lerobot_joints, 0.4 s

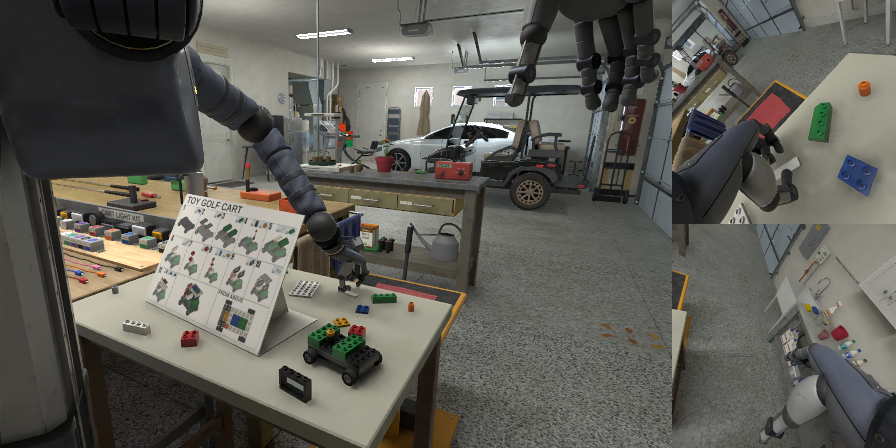R joints -2 116 12 130 87 -55 53, 442 -316 485, 0 0 -100, 100 0 0, 96, tips 15 -12 123, 21 106 124, 4 106 125, -13 107 122, -28 104 102. L joints 64 40 -123 82 16 -49 121, 526 293 17, 0 0 -100, -92 -40 0, 14, tips 17 -26 106, 17 -67 108, 7 -43 74, -10 -40 66, -21 -39 59. Torso joints 927. Base. Camera 83 -595 458, 39 89 -25, 92 -40 1
{"right_j1.pos": -2.4, "right_j2.pos": 115.6, "right_j3.pos": 12.4, "right_j4.pos": 130.3, "right_j5.pos": 86.6, "right_j6.pos": -54.9, "right_j7.pos": 53.0, "right_grip.pos": 100, "right_thumb_x.pos": 14.9, "right_thumb_y.pos": -12.0, "right_thumb_z.pos": 123.1, "right_index_x.pos": 21.1, "right_index_y.pos": 105.6, "right_index_z.pos": 124.2, "right_middle_x.pos": 3.9, "right_middle_y.pos": 106.3, "right_middle_z.pos": 125.3, "right_ring_x.pos": -12.6, "right_ring_y.pos": 106.7, "right_ring_z.pos": 121.6, "right_little_x.pos": -28.2, "right_little_y.pos": 104.3, "right_little_z.pos": 102.2, "left_j1.pos": 64.3, "left_j2.pos": 39.5, "left_j3.pos": -122.8, "left_j4.pos": 82.1, "left_j5.pos": 16.1, "left_j6.pos": -48.6, "left_j7.pos": 120.9, "left_grip.pos": 15, "left_thumb_x.pos": 17.2, "left_thumb_y.pos": -25.9, "left_thumb_z.pos": 106.2, "left_index_x.pos": 17.3, "left_index_y.pos": -67.1, "left_index_z.pos": 107.7, "left_middle_x.pos": 6.6, "left_middle_y.pos": -43.3, "left_middle_z.pos": 73.7, "left_ring_x.pos": -10.2, "left_ring_y.pos": -40.0, "left_ring_z.pos": 65.8, "left_little_x.pos": -21.2, "left_little_y.pos": -38.6, "left_little_z.pos": 59.2, "t1.pos": 926.5, "forward.pos": 0.0, "left.pos": 0.0, "turn_left.pos": 0.0}

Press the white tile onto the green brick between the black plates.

{"right_j1.pos": -2.5, "right_j2.pos": 115.7, "right_j3.pos": 12.4, "right_j4.pos": 130.3, "right_j5.pos": 86.6, "right_j6.pos": -54.9, "right_j7.pos": 53.0, "right_grip.pos": 100, "right_thumb_x.pos": 14.9, "right_thumb_y.pos": -12.0, "right_thumb_z.pos": 123.1, "right_index_x.pos": 21.1, "right_index_y.pos": 105.6, "right_index_z.pos": 124.3, "right_middle_x.pos": 3.9, "right_middle_y.pos": 106.3, "right_middle_z.pos": 125.3, "right_ring_x.pos": -12.6, "right_ring_y.pos": 106.7, "right_ring_z.pos": 121.6, "right_little_x.pos": -28.2, "right_little_y.pos": 104.3, "right_little_z.pos": 102.2, "left_j1.pos": 62.9, "left_j2.pos": 38.7, "left_j3.pos": -122.5, "left_j4.pos": 80.4, "left_j5.pos": 15.3, "left_j6.pos": -48.1, "left_j7.pos": 121.5, "left_grip.pos": 15, "left_thumb_x.pos": 17.1, "left_thumb_y.pos": -25.9, "left_thumb_z.pos": 106.2, "left_index_x.pos": 17.3, "left_index_y.pos": -67.2, "left_index_z.pos": 107.6, "left_middle_x.pos": 6.6, "left_middle_y.pos": -43.3, "left_middle_z.pos": 73.8, "left_ring_x.pos": -10.3, "left_ring_y.pos": -39.9, "left_ring_z.pos": 65.8, "left_little_x.pos": -20.8, "left_little_y.pos": -38.6, "left_little_z.pos": 59.2, "t1.pos": 926.5, "forward.pos": 0.0, "left.pos": 0.0, "turn_left.pos": 0.0}
